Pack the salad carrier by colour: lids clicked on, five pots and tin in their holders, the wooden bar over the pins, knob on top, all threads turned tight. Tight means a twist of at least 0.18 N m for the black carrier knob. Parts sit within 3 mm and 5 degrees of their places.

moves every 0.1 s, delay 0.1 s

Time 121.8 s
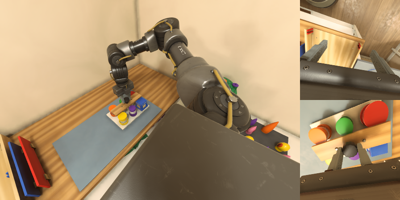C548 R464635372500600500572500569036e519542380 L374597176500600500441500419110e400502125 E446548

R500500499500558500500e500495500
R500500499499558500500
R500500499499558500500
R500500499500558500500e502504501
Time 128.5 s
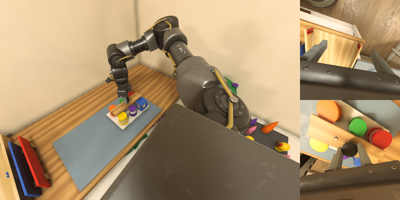C548 R464635372501600500509500600036e518541380 L374597176500600500441500419110e400502126 E446548

R500500500500521500500
R500500500500519500500
R500500500500519500500
R500500500500521500500e500499500
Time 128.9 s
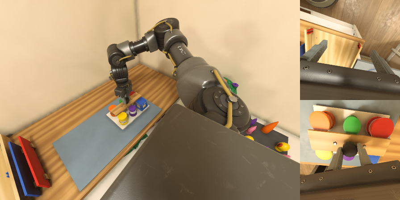C547 R464635372500600500539500592036e519543380 L374597176500600500441500419110e400502126 E446548

R500500499500533500500
R500500499500547500500e500499500
R500500499500556500500e500496500
R500500499500558500500
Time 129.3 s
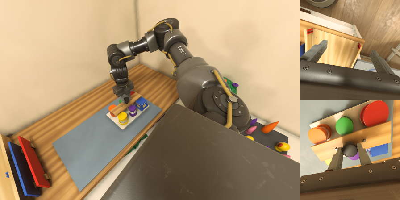C548 R464635372500600500578500562036e519543380 L374597176500600500441500419110e400502126 E446548

R500500499500558500500
R500500499500558500500e502503501
R500500499500558500500e500496500
R500500499500555501500
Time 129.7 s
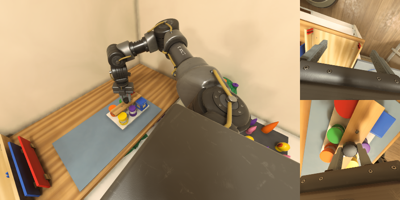C548 R464635372500600500599500489036e519543380 L374597176500600500441500419110e400502125 E446548

R500500499500543501500e501498500
R500500499500529501500
R500500499500522501500
R500500499500520501500
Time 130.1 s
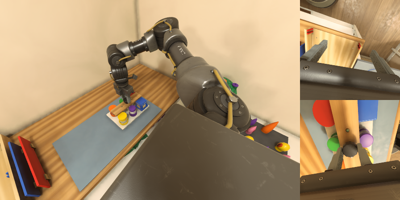C548 R464635372501600500579500439036e519542380 L374597176500600500441500419110e400502126 E446548

R500500499500519501500
R500500499500521501500
R500500499500533501500e501500500
R500500500500547501500e499495499
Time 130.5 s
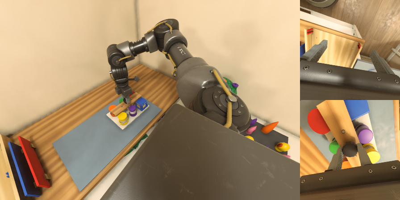C548 R464635372500600500558500419036e519543380 L374597176500600500441500419110e400502126 E446548

R500500500500555500500
R500500500500555500500
R500500500500543500500
R500500500500530500500
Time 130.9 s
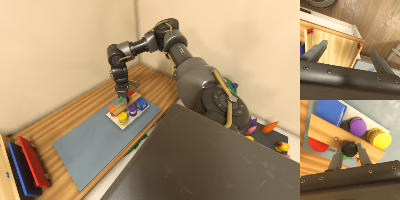C548 R464635372500600500491500400036e519543380 L374597176500600500441500419110e400502126 E446548

R500500499500521500500e500498500
R500499499500519500500
R500499499500519500500e501494500
R500499500500519500500e498494499
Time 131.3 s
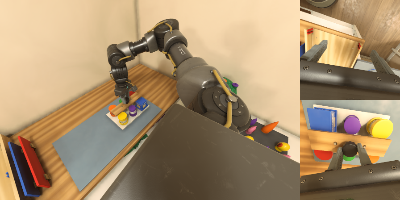C548 R464635372500600500462500408036e519543380 L374597176500600500441500419110e400502126 E446548

R500500500500521500500
R500500500500522500511
R500500500500516500500
hold
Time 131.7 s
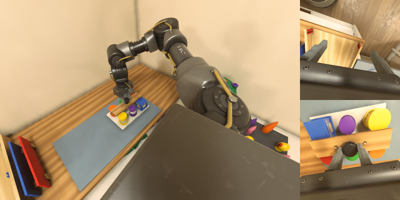C547 R464635372500600500440500420036e519543380 L373597176500600500441500419110e400503126 E446548

hold
R500499499500496500500
R500499499500478500500
R500500500500457500500e498494499
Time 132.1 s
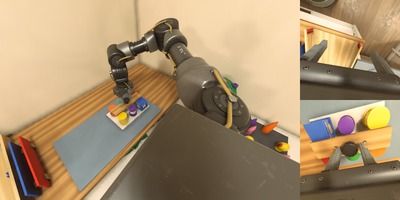C547 R464635372500600500438500422047e519543380 L374597176500600500441500419110e400503126 E446548

R500500500500445500500
R500500500500443500500
R500500500500443500500e499492499
R501500500500442500500
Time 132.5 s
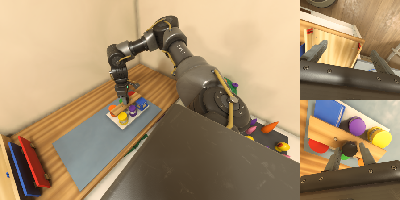C547 R464635372500600500496500400047e518541380 L374597176500600500441500419110e400503126 E446548

R501500500500442500500
R500499500500442500500e499493499
R500500500500442500500
R500500500500442500500
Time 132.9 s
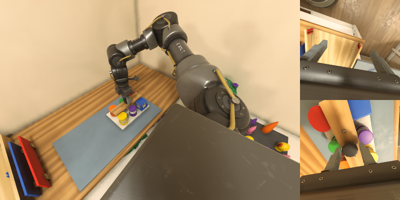C547 R464635372500600500575500433047e517538379 L374597176500600500441500419110e400502126 E446548

R500500500500442500500e502501501
R500500500500442500500
R501500500500442500500
R500500500500442500500
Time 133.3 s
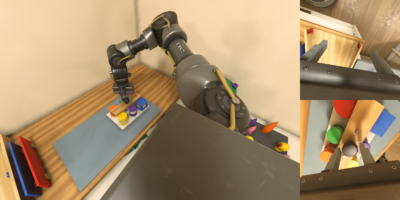C547 R464635372501600500600499506047e517538379 L373597176500600500441500419110e400503126 E446548

R500499500500442501500e501501500
R500500500500443501500
R501500500500443500500
R501500500501443500500e500500500
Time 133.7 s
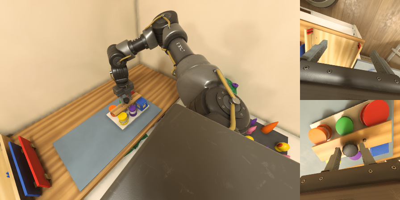C547 R464635372500600500566500575047e517537379 L374597176500600500441500419110e400503126 E446548

R500500500500442500500
R500500500500444500500
R500500500500454500500
R500500500500468500500
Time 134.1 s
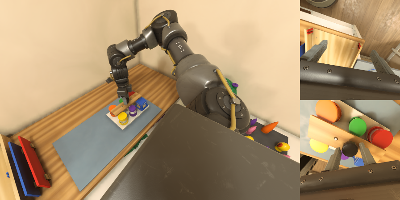C547 R464635372500600500496500600047e517537379 L374597176500600500441500419110e400503126 E446548

R500500500500483500500
R500499500500493500500
hold
R501500500500500500481
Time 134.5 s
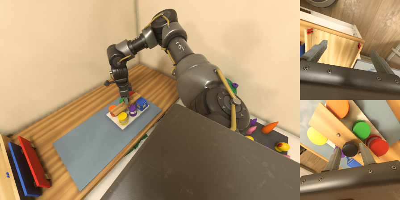C547 R464635372500600500473500596047e517536379 L374597176500600500441500419110e400503126 E446548

hold
hold
R500500500
hold
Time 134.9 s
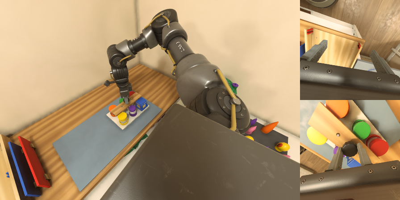C547 R464635372500600500474500596036e517536379 L374597176500600500441500419110e400503126 E446548

R500500500500500500491
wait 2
R500500500500522500500
R500500500500544500500
R500500500500558500500
R500500500500558500500
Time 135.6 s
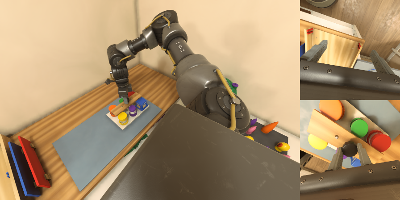C547 R464635372500600500491500600036e517537379 L374597176500600500441500419110e400503126 E446548

R500500500500558500500
R500500500500558500500e502504501
R500500500500558500500
R500500500500558500500
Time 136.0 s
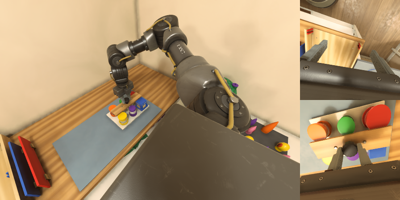C547 R464635372500600500571500570036e518540379 L374597176500600500441500419110e400502126 E446548

R500500500500558501500
R500500500500558501500e503504501
R500500500500558501500
R500500500500558501500e503503501
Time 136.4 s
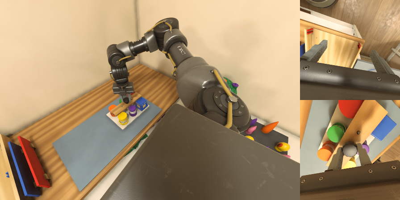C548 R464635372500600500600500499036e519543380 L374597176500600500441500419110e400502126 E446548

R500500500500558501500e501498500
R500500500500558501500
R500500500500558501500
R500500500500558500500e502505501
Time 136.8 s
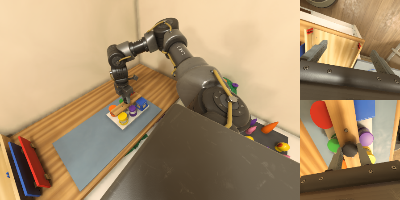C547 R464635372500600500570500428036e519543380 L374597176500600500441500419110e400503126 E446548

R500500500500558500500e500498500
R501500500500556500500e499493499
R501500500500546500500
R501500500500533500500
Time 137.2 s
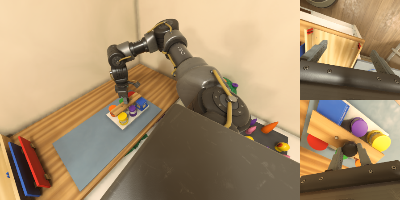C547 R464636372500600500498500400036e519543380 L374597176500600500441500419110e400503126 E446548

R501500500500518500500
hold
hold
hold
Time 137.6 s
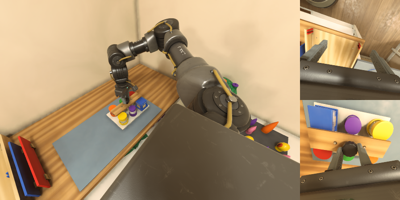C548 R464635372500600500469500405036e519543380 L374597176500600500441500419110e400502126 E446548

R500500500500500500510
hold
hold
hold
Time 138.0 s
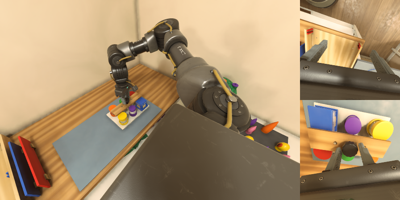C547 R464635372500600500469500405046e519543380 L374597176500600500441500419110e400502126 E446548

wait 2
R500492499
R500482499500500500540
R500466500500500500540e504472497
R501455500500500500540e505459494
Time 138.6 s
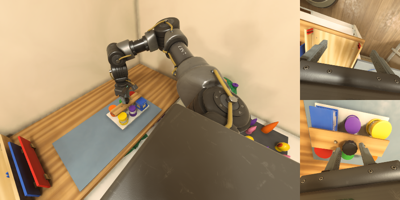C548 R464632372500600500469500405046e520542380 L374597176500600500441500419110e400502126 E446548

R500449500500500500540e504454491
R500451499500500500536e505464492
R500463500e503472492
R501476500e502479493
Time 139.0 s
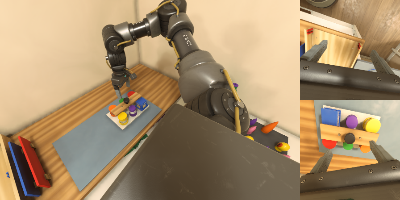C547 R464616372500600500469500405096e521526377 L374597176500600500441500419110e400502126 E446548

R501489501e499486495
hold
R500500500
hold
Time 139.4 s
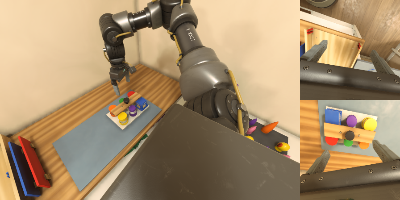C548 R464608372500600500469500405110e522520375 L373597176500600500441500419110e400502126 E446548

hold
hold
hold
hold
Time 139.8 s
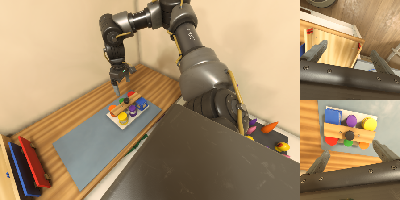C547 R464608372500600500469500405110e522520375 L374597176500600500441500419110e400503126 E446548

hold
hold
hold
hold
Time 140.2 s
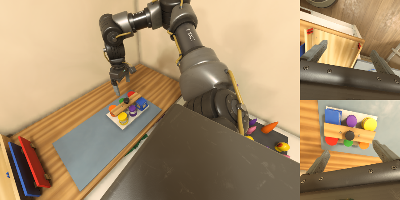C547 R464608372500600500469500405110e522520375 L374597176500600500441500419110e400503126 E446548

done
